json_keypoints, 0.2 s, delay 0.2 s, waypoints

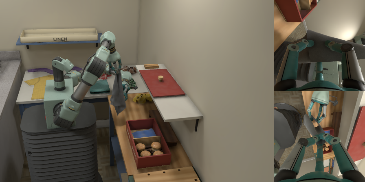R 394 48 405, 27 5 -96, 80 -57 19, 0, tips 0 -4 147, 8 2 148, -6 6 148. L 430 67 197, -31 -93 -17, 43 -30 85, 36, tips 0 26 147, 22 -13 146, -22 -13 147. Base. Camera 127 -1540 1156, 22 85 -49, 97 -22 4
{"right": {"points": [362.4, 41.5, 520.2, 386.2, 53.5, 402.8, 402.2, 42.1, 406.6], "thumb": [0.0, -4.1, 147.2], "index": [8.0, 1.8, 148.4], "middle": [-5.8, 6.0, 147.9]}, "left": {"points": [467.3, 179.0, 218.1, 442.0, 58.5, 221.2, 418.3, 75.1, 173.6], "thumb": [0.0, 26.1, 146.6], "index": [22.5, -13.0, 146.5], "middle": [-22.1, -12.7, 146.5]}, "base": [0.0, 0.0, 0.000]}

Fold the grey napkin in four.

{"right": {"points": [362.7, 41.3, 519.6, 373.6, 62.5, 399.1, 415.5, 32.8, 409.0], "thumb": [0.0, 19.5, 131.7], "index": [-22.9, -13.5, 123.5], "middle": [23.3, -13.0, 123.6]}, "left": {"points": [461.1, 184.2, 217.8, 432.5, 66.0, 214.3, 415.4, 78.0, 180.0], "thumb": [0.0, 17.1, 146.6], "index": [15.7, -8.5, 146.5], "middle": [-15.4, -8.2, 146.6]}, "base": [0.0, 0.8, 0.000]}
